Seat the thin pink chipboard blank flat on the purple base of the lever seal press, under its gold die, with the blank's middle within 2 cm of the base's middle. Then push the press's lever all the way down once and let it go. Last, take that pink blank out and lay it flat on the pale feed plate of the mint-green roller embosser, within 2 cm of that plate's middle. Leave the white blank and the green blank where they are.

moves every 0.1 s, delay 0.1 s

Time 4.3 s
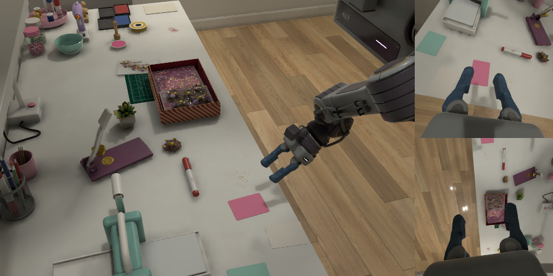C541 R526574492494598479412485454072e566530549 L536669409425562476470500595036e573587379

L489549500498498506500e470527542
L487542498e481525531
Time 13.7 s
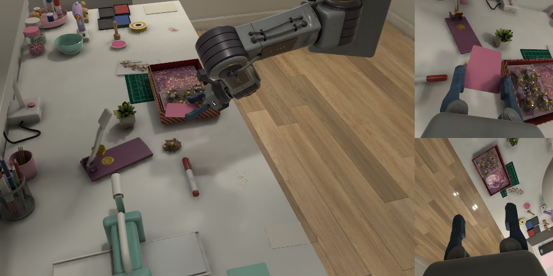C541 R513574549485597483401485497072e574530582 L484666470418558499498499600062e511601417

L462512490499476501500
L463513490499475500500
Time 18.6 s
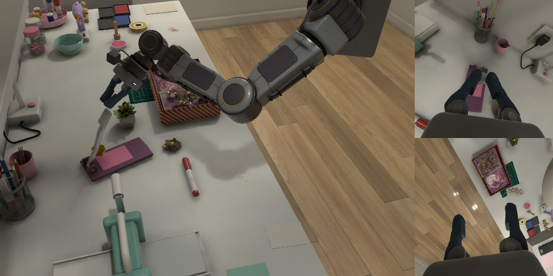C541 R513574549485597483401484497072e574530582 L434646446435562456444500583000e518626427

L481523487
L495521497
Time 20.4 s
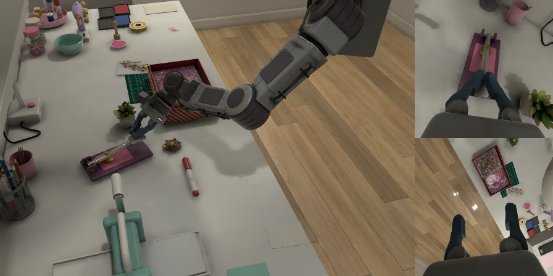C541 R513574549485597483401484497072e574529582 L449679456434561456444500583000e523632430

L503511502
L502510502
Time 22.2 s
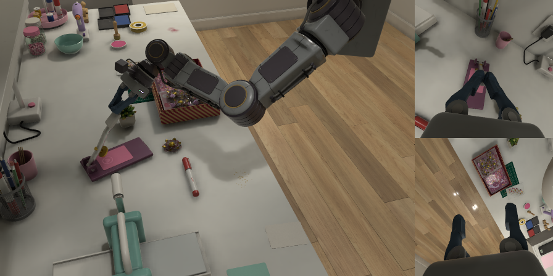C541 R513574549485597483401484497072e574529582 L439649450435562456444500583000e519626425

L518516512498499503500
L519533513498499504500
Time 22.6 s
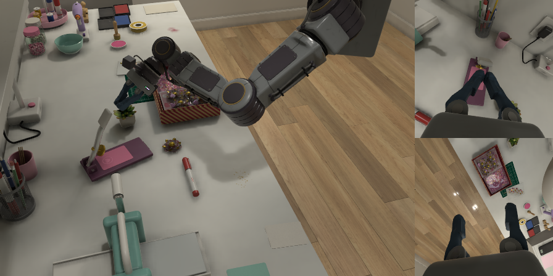C541 R513574549485597483401485497072e574529582 L444652453433559455444500583000e519625423

L499565499
L493562495499501502500
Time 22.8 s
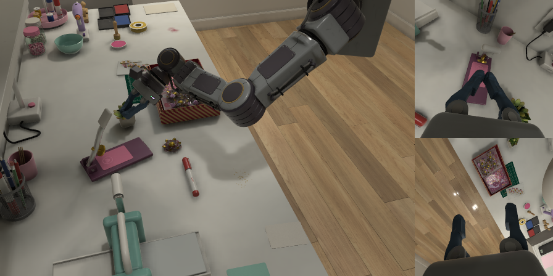C541 R513574549485597483401485497072e574529582 L445661454432557453443500582000e520626425

L490551494499501502500
L491538494
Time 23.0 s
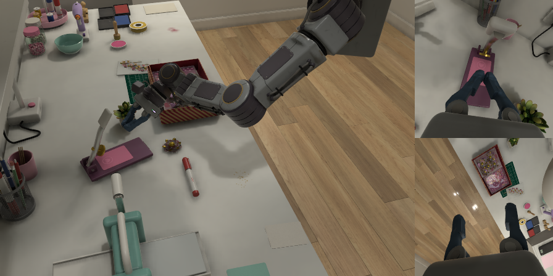C541 R513574549485598484401485497072e574529582 L444673453431556453443500582000e521630429

L494523495
L497511497
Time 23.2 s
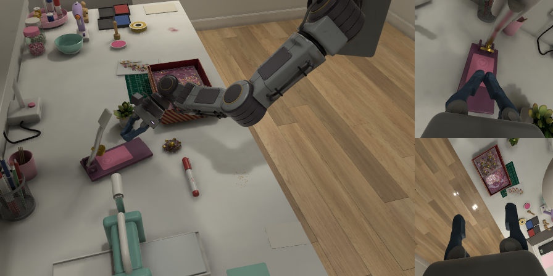C541 R513574549485598484401484497072e574529582 L442679452431554453444500583000e521631432

L499504499500500500500
hold
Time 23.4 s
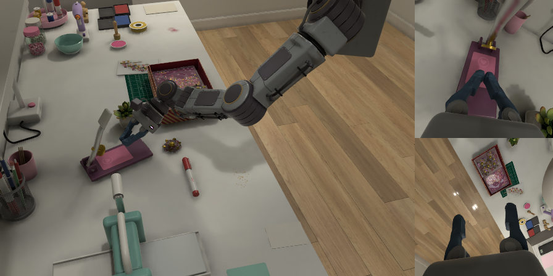C541 R513574549485598484401484497072e574529582 L442681452431554453444500583000e522631432

hold
hold
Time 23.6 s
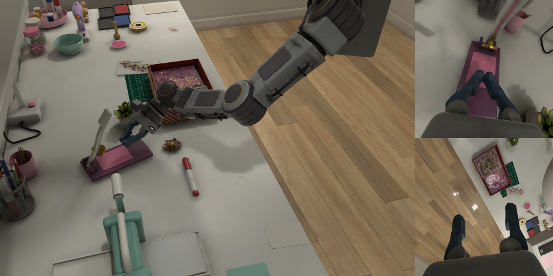C541 R513574549485597483401484497072e574529582 L442681452431554453444500583000e522632432

L494503496500500500536
L487506492500501501500
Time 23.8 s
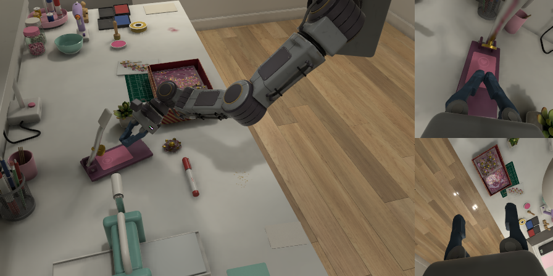C541 R513574549485597483401485497072e574529582 L442681452431554453444500583000e522632432

L482509488
L480510487499501501500
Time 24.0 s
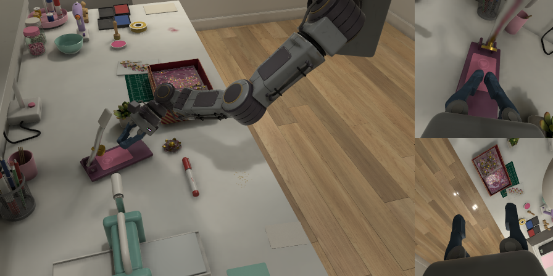C541 R513574549485597483401484497072e574529582 L439682450430554453444500583009e521632434

L483511489
L487512492
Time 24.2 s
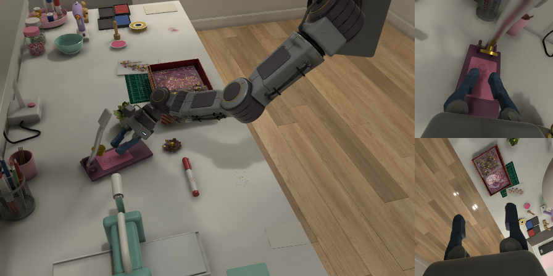C541 R513574549485597483401484497072e574529582 L436684448430553453444500583022e521632435

L492512495
L497512498
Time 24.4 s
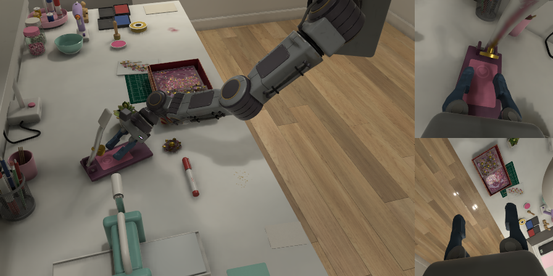C541 R513574549485597484401484497072e574529582 L434686447430553453444500583036e520632438

L506509504
L516506511501500499500
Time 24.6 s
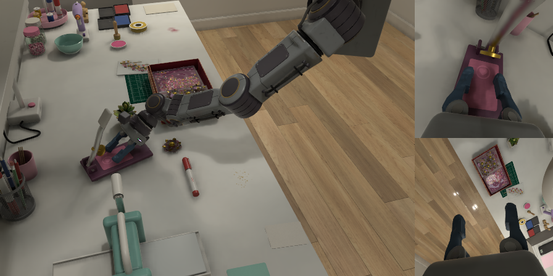C541 R513574549485597483401484497072e574529582 L434688447430553453444500583036e520632440

L526503517502500498500
L533503522502500497500
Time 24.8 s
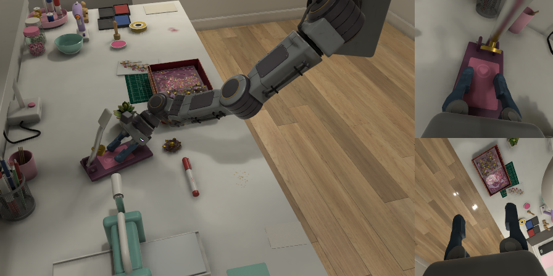C541 R513574549485597483401484497072e574529582 L436688448430553453444500583036e521632439

L538503524502500497500
L538503525502499496500
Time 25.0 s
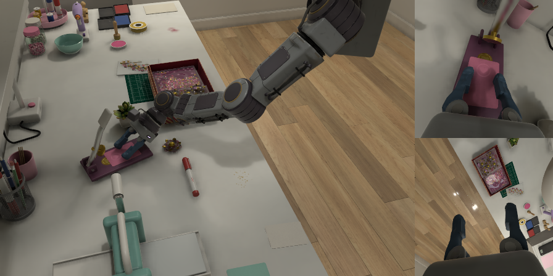C541 R513574549485597483401484497072e574529582 L442688453431555454445500583036e523634436

L536504523502499497500
L530504519502499497500
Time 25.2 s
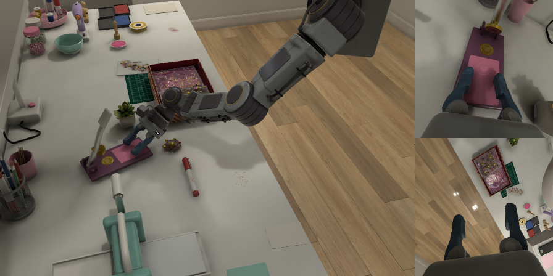C541 R513574549485597483401484497072e574529582 L448688456432557454444500583036e524634435

L521504513
hold
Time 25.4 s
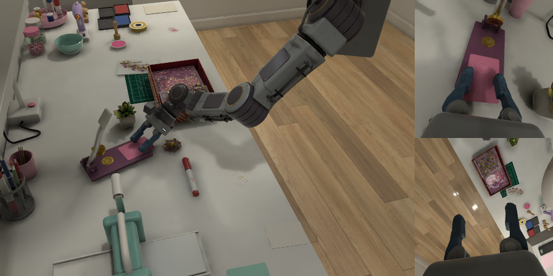C541 R513574549485597483401484497072e574529582 L451688458432557454444500583036e524634434

hold
hold
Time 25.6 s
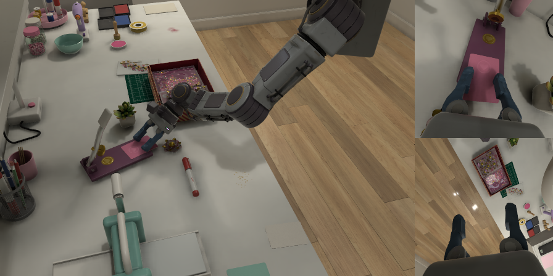C541 R513574549485597483401484497072e574529582 L452688459432558454444500583036e524634434

L504503502
hold
L504503502501501499500
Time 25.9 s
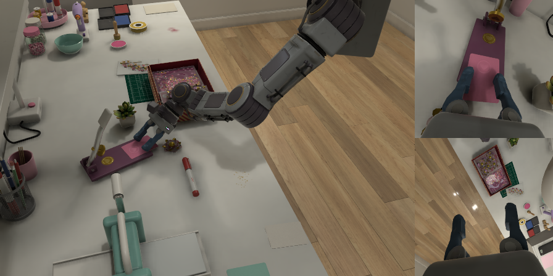C541 R513574549485597483401484497072e574530582 L452688459432558454444500583036e524635434

L505503503501502499500
L506503503501504499500
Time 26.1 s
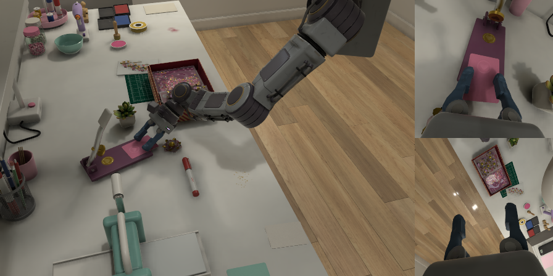C541 R513574549485597483401484497072e574530582 L453688459432558455444500583036e524635434

L506503504500505499500
L506503503
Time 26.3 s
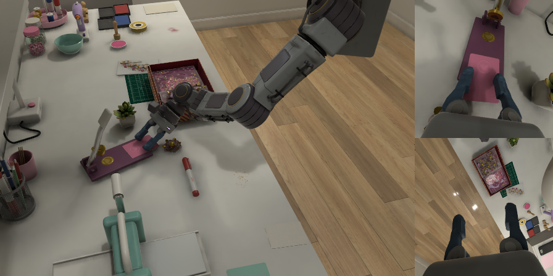C541 R513574549485597483401484497072e574530582 L453688460431558456446500584036e524635433

hold
hold
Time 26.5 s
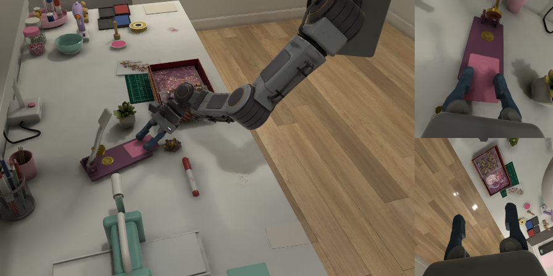C541 R513574549485597483401484497072e574530582 L454688460430558458448500585036e525634432

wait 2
L501497501501500499536
L501492501
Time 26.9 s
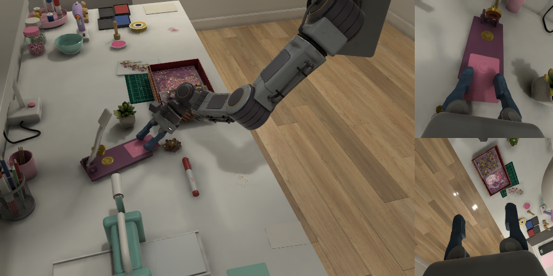C541 R513574549485597483401484497072e574529582 L454688460430558458448500585036e525634432

L504491503501497500500
L505494505500495500500
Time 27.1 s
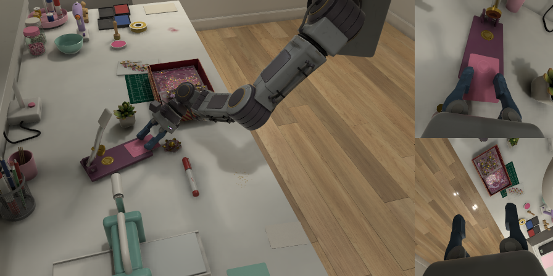C541 R513574549485597483401485497072e574530582 L454687461431559458448500586039e524634431

L506501506500495500500
L506507506500496500500
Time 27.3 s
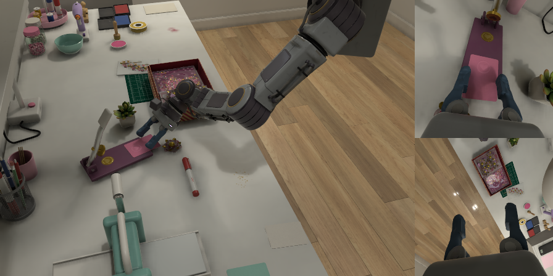C541 R513574549485597483401484497072e574530582 L455686461431559457446500584050e524634432

L505510503
L503511502
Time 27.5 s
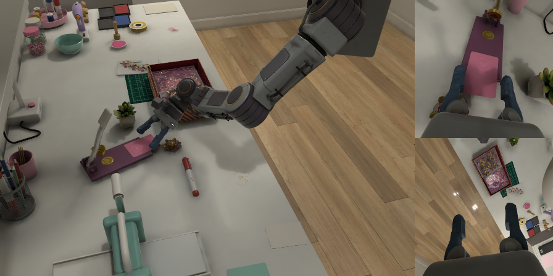C541 R513574549485597483401485497072e574529582 L456687462433559455444500583071e524634434

L502508501
hold
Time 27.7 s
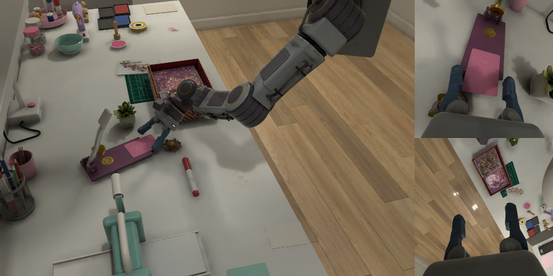C541 R513574549485597483401485497072e574529582 L456688462433559454444500583072e524635435

hold
hold
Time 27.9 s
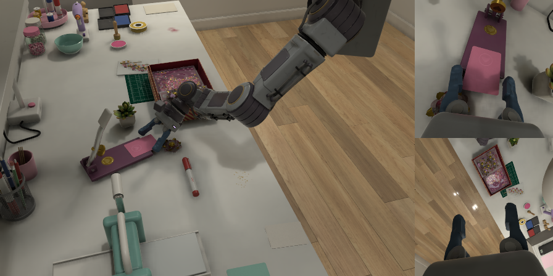C541 R513574549485598483401485497072e574529582 L457689463433559454443500582072e524635435

L500500500500500500486
hold
hold
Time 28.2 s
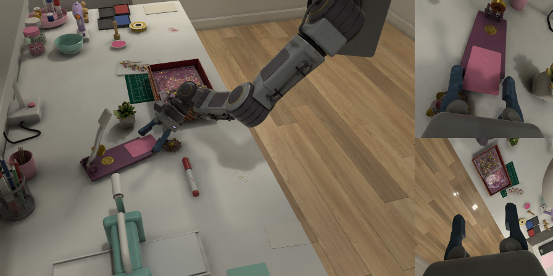C541 R513574549485597483401485497072e574529582 L457689463433559454443500583072e524635435

hold
hold
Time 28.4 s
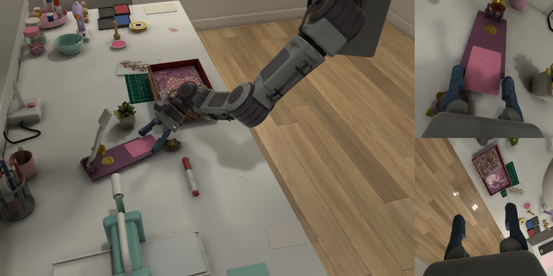C541 R513574549485597483401485497072e574529582 L457689463433559454443500582063e524635435

hold
L500499500
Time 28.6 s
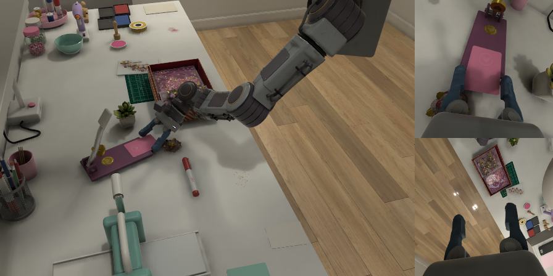C541 R513574549485597483401485497072e574529582 L457689463433559454443500582062e524635435

L501495500500500500494
L502488501
L503480502
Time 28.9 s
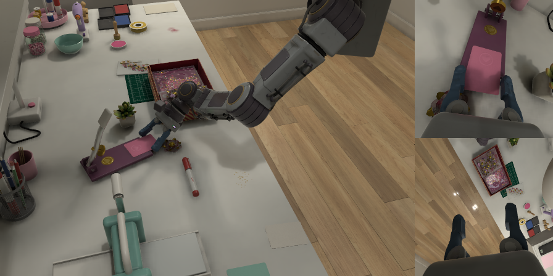C541 R513574549485597483401485497072e574529582 L457689463433559454444499583062e524634434

L505475503
L505476503
